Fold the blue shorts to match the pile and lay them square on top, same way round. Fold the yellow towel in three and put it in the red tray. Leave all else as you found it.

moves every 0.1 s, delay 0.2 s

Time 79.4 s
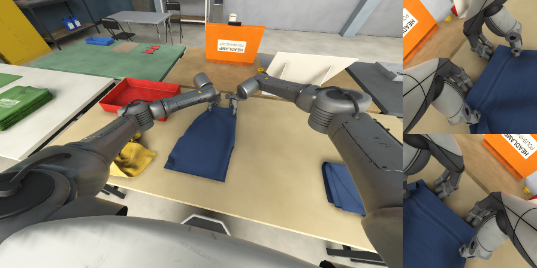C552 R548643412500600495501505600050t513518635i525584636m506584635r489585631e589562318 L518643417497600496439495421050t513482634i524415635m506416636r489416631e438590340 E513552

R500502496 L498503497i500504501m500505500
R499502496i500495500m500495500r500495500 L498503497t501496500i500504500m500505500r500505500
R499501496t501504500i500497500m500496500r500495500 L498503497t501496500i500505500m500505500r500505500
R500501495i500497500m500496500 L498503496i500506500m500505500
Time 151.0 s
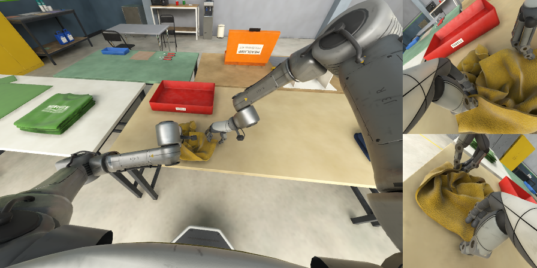C549 R518644364493600503406492535040t514523635i524579636m506579635r489579631e574521326 L471636353500600500513500401002t517459635i526441637m507440636r489443632e392609304 E506549

Lt501496499i499504499m500506499
Lt501492498i498505499m500503499r500501500
Rt500499500 Lt503479493i496512496m499507496
Lt504466487i495518493m499510495
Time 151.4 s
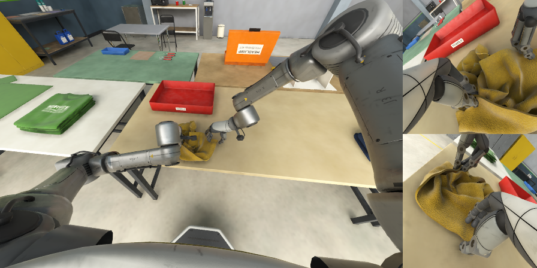C549 R518644364493600503406492535040t514523635i524579636m506579635r489579631e573521326 L471635353500600500513500401000t517459637i526443637m507443637r489448631e392609304 E506549

Rt500499499 Lt505459481i494522490m499512493
Lt505460482i494523490
Lt505461482
Lt505461482
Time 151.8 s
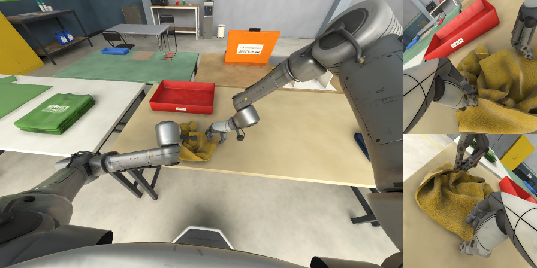C549 R518644364493600503406492535040t514523634i524579636m506579635r489579631e573521326 L471635353500600500513500401000t517457636i526443637m507444636r489448631e392609304 E506549

R500501499t500502500i501496499m500498500r500497500 Lt505461482
R499501499t501503501i501494500m500495500r500495500 Lt505461482
R498501500r500495500 Lt505461482
R498501500t501504500i500496500m500495500r500495500 Lt505461482
R498502500t501506500i500494500m500495500r500495500 Lt505461482
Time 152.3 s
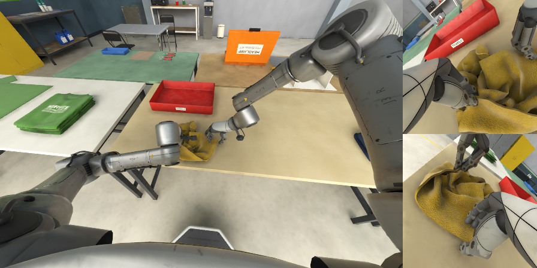C549 R517644364493600503406492535037t514522634i525575635m506576635r489576631e573521326 L471635353500600500513500401000t517457636i526444636m507444636r489448631e392609304 E506549

R497502500t501506500i500494500m500495500r500495500 Lt505461482
R497501500m500495500r500495500 Lt505461482
R497502500500500501500t501506500i500494500m500495500r500495500 Lt505461482
R498502500t501506500i500494500m500495500r500495500 Lt505461482
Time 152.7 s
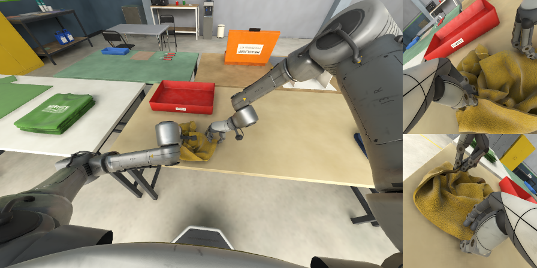C549 R516644365493600503406493534026t515527635i525568636m506569635r489569631e572521326 L471635353500600500513500401000t517457636i526444636m507444636r489448631e392609304 E506549

R498501500t501507500i500494500m500495500r500495500 Lt505461482
R498501500t501507499i499494499m500495500r500495500 Lt505461482
R497501500t501507499i500494499m500495500r500495500 Lt505461482
R498501500t501506500i500494500m500495500r500495500 Lt505461482
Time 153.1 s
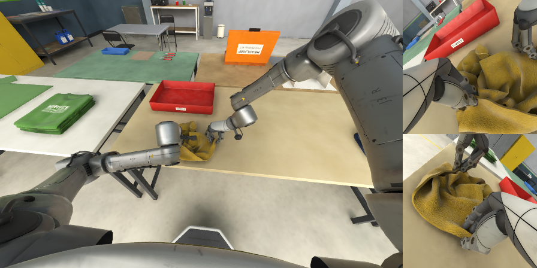C549 R515644365493600503406492534015t515532635i525562636m506564635r489564631e571521327 L471635353500600500513500401000t517457636i526444636m507444636r489448631e392609304 E506549

R498501500m500495500r500495500 Lt505461482
R499502499t501504500i500495500m500496500r500495500 Lt505461482
Rt501506500i500495499m500495500r500495500 Lt505461482
Rt501508499m500495500r500495500 Lt505461482
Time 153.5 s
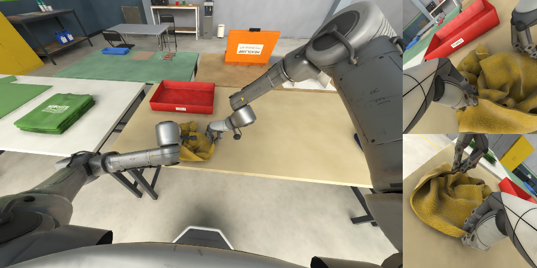C549 R514644365492600503406492534004t516536635i525556636m506558635r489558631e571521327 L471635352500600500513500401000t517457636i526444636m507444636r489448631e393609304 E506549

Rt501503499i499499500m500495500r500496500 Lt505461482
Rt501509498i498496499m500498499 Lt505461482
Rt503522493i497489496m499495497 Lt505461482
Rt504534486i496483492m499492495 Lt505461482
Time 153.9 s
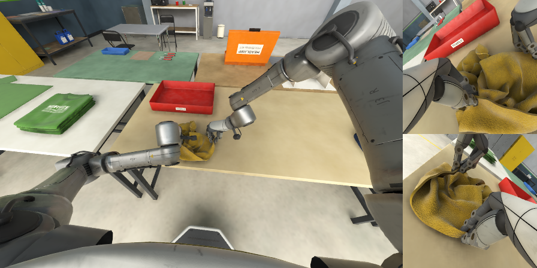C549 R514644365492600503406492534001t516537635i525554636m507554636r489552632e571521327 L471635353500600500513500401000t517457636i526444636m507444636r489448631e392609304 E506549

Rt505537483i495481491m499490495 Lt505461482
Rt505536483i495480491 Lt505461482
Rt505536484 Lt505461482
Rt505536484 Lt505461482
R501497498500502499500t505536483 L501495499t505461482
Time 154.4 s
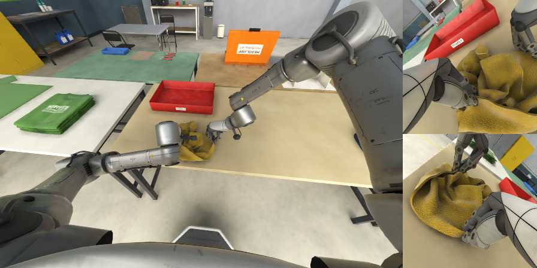C549 R514644365492600503406492534000t517539635i524554636m506554635r489551632e571522327 L471635353500600500513500401000t517457636i526444636m507444636r489448631e392609304 E506549

R503485497499508498500t505536483 L500484500500503500500t505461482
R504473497498513496500t505536483 L499474501500505500500t505461482
R505465497497514496500t505536483 L498470501500506500500t505461482
R506465496498515496500t505536483 L497470501501506500500t505461482e493482510
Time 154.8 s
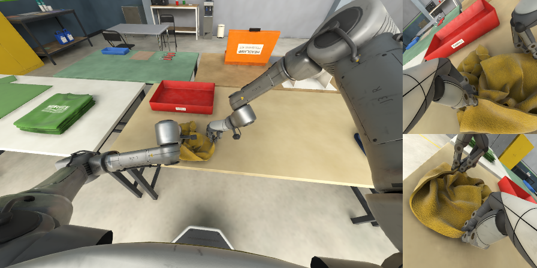C549 R514642365494600503408493539000t517539635i524553635m506554635r489551632e571519326 L471633352500600500512500401000t517457636i526444636m507444636r489448631e392608305 E506549

R507466496500515497500t505536483 L497472502502506500500t505461482e492482509
R509467496502516499500t505536484 L498472504502506500500t505461482e492483508
R511467496503516500500t505536484 L498473506503505500500t505461482e492485506
R513468496503517501500t505536483 L498473507503505500500t505461482
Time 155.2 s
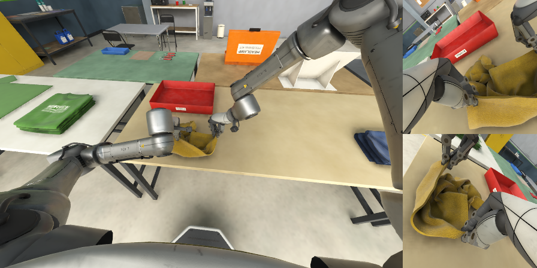C549 R517628364500600501418499558000t517539635i524553635m506554635r489551632e570504320 L470621354500600501503501400000t517457636i526444636m507444636r489448631e390601309 E506549

R512468496503517501500t505536483 L497474508503505500500t505461482
R512468495503516500500t505536483 L496474509504505500500t505461482
R511468495503516500500t505536483 L496474509504505500500t505461482
R510468496503516501500t505536483 L496473509504505499500t505461482
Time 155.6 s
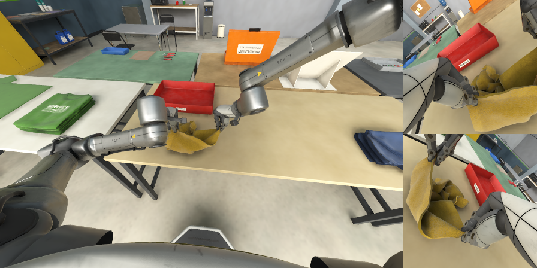C549 R521614363500600506435495575000t517539635i524553635m506554636r489551632e585499314 L469610357500600505496505400000t517457636i526444636m507444636r489448631e387595311 E506549

R509469497504517501500t505536483 L497472509504504500500t505461482
R509469497505517501500t505536483 L499471508505504500500t505461482
R509468497506517502500t505536483e506487487 L499470508506504500500t505461482
R509468497506516502500t505536483 L498471508506504500500t505461482
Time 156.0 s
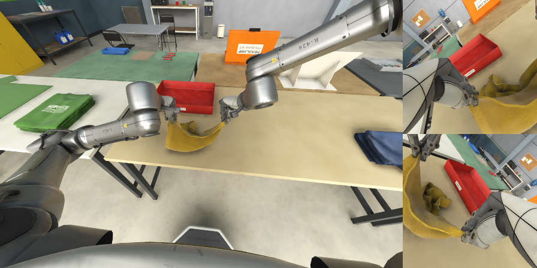C549 R526601362500599511454491588000t517539635i524553635m506554636r489551632e595494307 L467600361501599511489511401000t517457636i526444636m507444636r489448631e384588313 E506549

R507468496506516502500t505536483 L499469508506503500500t505461482e496481506
R507469497505517502500t505536483 L499469508506503500500t505461482e498482506
R507469497506517502500t505536483 L499469508506504500500t505461482e499483505
R506474497505515501500t505536483 L500474507505504500500t505461482
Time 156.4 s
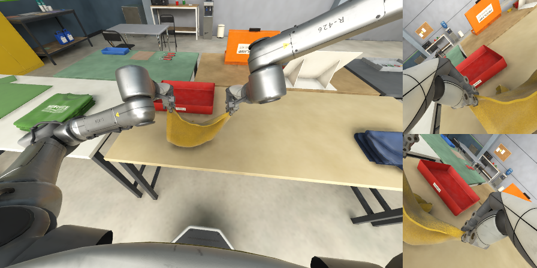C549 R530587362501598520479481596000t517539635i524553635m506554636r489551632e597487300 L466586366502598520484520403000t517457636i526444636m507444636r489448631e383579316 E506549

R503485498t505536483 L500484503t505461482
Rt505536483 Lt505461482
R500500499500500500500t505536483 Lt505461482
Rt505536483 Lt505461482
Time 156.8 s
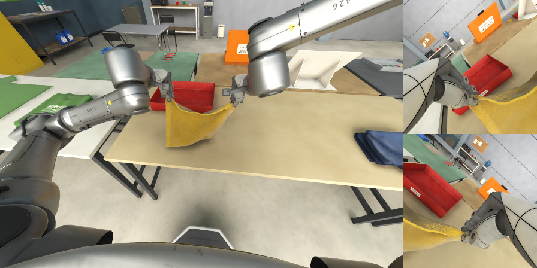C549 R531578362503597525496475597000t517539635i524553635m506554636r489551632e596483297 L466577369503597525480525405000t517457636i526444636m507444636r489448631e382576317 E506549

Rt505536483 Lt505461482
Rt505536483 Lt505461482
Rt505536483 Lt505461482
R501499499t505536483 L501499498t505461482
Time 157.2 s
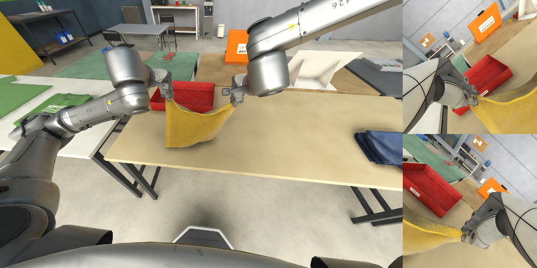C549 R531578361503597525496476597000t517539635i524553635m506554636r489551632e596483297 L466578369503597525480525405000t517457636i526444636m507444636r489448631e382576317 E506549

Rt505536483 Lt505461482
Rt505536483 Lt505461482
Rt505536483 Lt505461482
Rt505536483 Lt505461482
Rt505536483 Lt505461482
Rt505536483 Lt505461482
Rt505536483 Lt505461482
R501496499t505536483e499497502 L500495499t505461482e500497500
R501491499t505536483e499492502 L500490499t505461482e500491500
R500484498t505536483e499487502 L500484498t505461482e500486500
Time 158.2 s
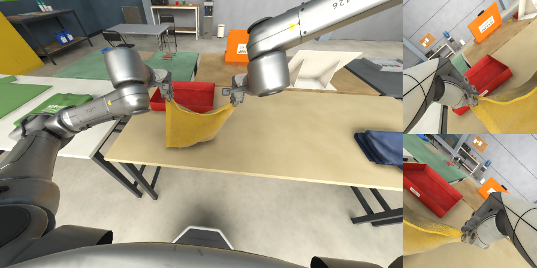C549 R531578361503597524496476597000t517539635i524553635m506554636r489551632e596483297 L466577369503597525480525405000t517457636i526444636m507444636r489448631e382576317 E506549

R500480498t505536483e499483502 L501480498t505461482e501482500
R501475498t505536483e500479501 L501475498t505461482e501478501
R501471499t505536483e500476499 L501471499t505461482e501474502
R501472499t505536483e500477499 L501472499t505461482e501475502
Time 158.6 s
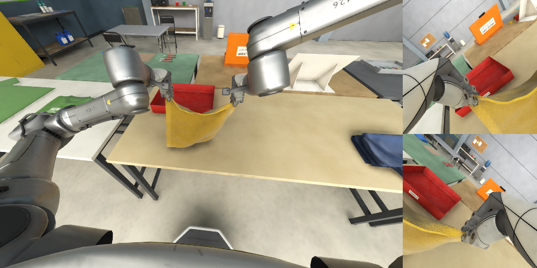C549 R531578361503597525496476597000t517539635i524553635m506554636r489551632e596484297 L466577369503597525480525405000t517457636i526444636m507444636r489448631e382577317 E506549

R501475499t505536483e500479501 L501475499t505461482e501477501
R500477499t505536483e500479502 L500477499t505461482e501479500
R500477499t505536483e499479502 L500477499t505461482e500479500
R500477499t505536483e499479501 L500477498t505461482e501479500
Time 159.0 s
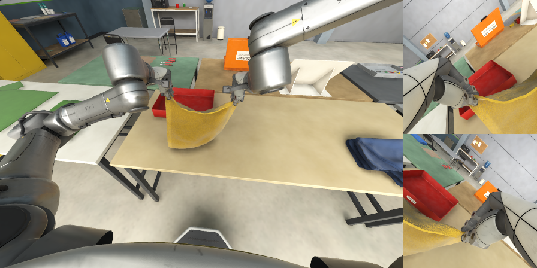C549 R531577361503597525496476597000t517539635i524553635m506554636r489551632e596483296 L466576369503597525480525405000t517457636i526444636m507444636r489448631e382576318 E506549

R501478498t505536483e500480502 L501478498t505461482e501479500
R501478498t505536483e500480502 L501477498t505461482e501479500
R501477498t505536483e500480502 L501477499t505461482e501478500
R501476499t505536483e500479502 L501476499t505461482e501478500
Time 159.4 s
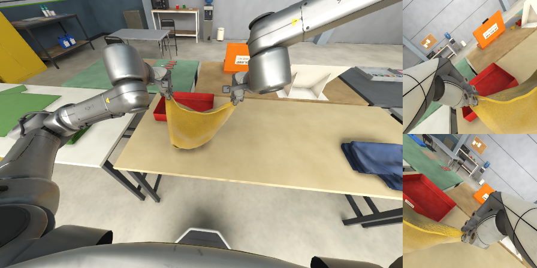C549 R531577361503597525496476597000t517539635i524553635m506554636r489551632e596483296 L466576369503597525480525405000t517457636i526444636m507444636r489448631e382576317 E506549

R501477499t505536483e499479502 L501477499t505461482e501478500
R501478499t505536483e499479502 L500477498t505461482e500479500
R500477498t505536483e499480502 L500477498t505461482e500479500
R500476498t505536483e500480502 L501476498t505461482e501478500
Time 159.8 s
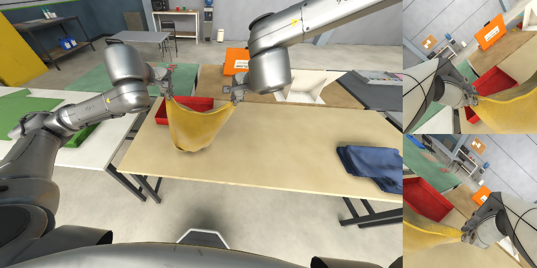C549 R531577361503597524496476597000t517539635i524553635m506554636r489551632e596483296 L466576369503597525480525405000t517457636i526444636m507444636r489448631e382576317 E506549

R501476498t505536483e500479502 L501476499t505461482e501478501
R501477499t505536483e499479502 L501477499t505461482e501478500
R501478499t505536483e499480502 L501478498t505461482e500479500
R500481499t505536483e499482504 L500481498t505461482e500481499
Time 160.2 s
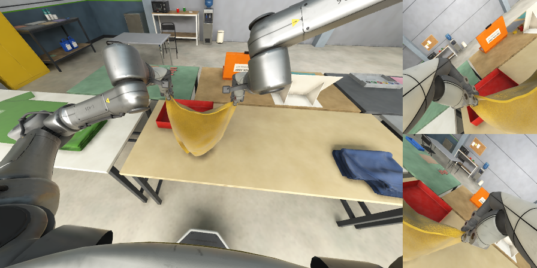C549 R531577361503597525496476597000t517539635i524553635m506554636r489551632e596484296 L466576369503597525480525405000t517457636i526444636m507444636r489448631e382576317 E506549

R500486498t505536483e498485505 L500485498t505461482e500485498
R501492498t505536483e498491505 L501491499t505461482e500491499
Rt505536483e499498503 L501496499t505461482
Rt505536483 Lt505461482
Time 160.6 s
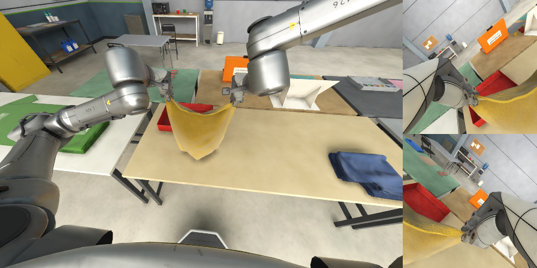C549 R531579361503597525496475597000t517539635i524553635m506554636r489551632e596483297 L466578369503597525480525405000t517457636i526444636m507444636r489448631e382576317 E506549

Rt505536483 Lt505461482
Rt505536483 Lt505461482
R500498498t505536483 Lt505461482
Rt505536483 Lt505461482
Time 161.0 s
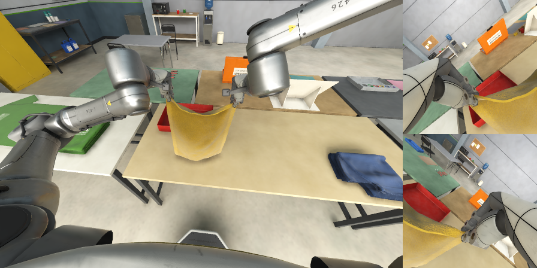C549 R531579361503597525496476597000t517539635i524553635m506554636r489551632e596483297 L466578369503597525480525405000t517457636i526444636m507444636r489448631e382576316 E506549

R501497498t505536483 Lt505461482
R502491499502500500500t505536483 L500492499502500500500t505461482
R503484499503500500500t505536483 L499484500503500500500t505461482
R503479499504500500500t505536483 L498479500504500500500t505461482
